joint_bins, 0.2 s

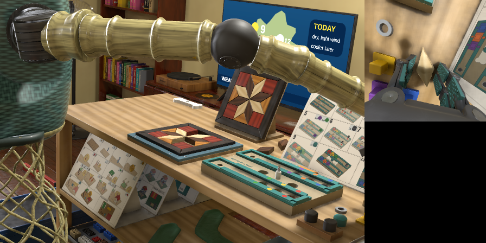R joints 100 47 39 45 -52 -67 -118, 870 -721 929, 0 0 -100, 97 25 0, 54. Torso joints 745. Base. Camera -195 -1618 1486, 43 86 -28, 90 -43 7

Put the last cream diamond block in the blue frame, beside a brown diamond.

128 128 128 128 128 128 128 31 128 128 128 128
